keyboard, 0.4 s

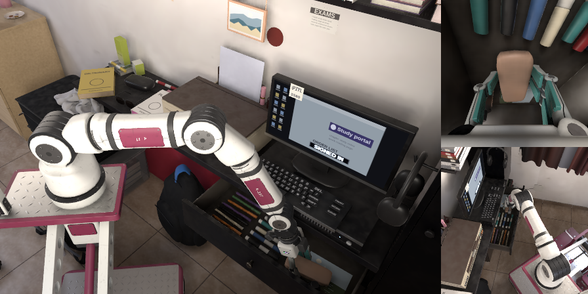R 265 1032 583, 36 93 -10, 48 -9 87, 62. Camera 1675, 0 67 74, 100 -1 0

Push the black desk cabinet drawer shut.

> a3 r5 s2 z8
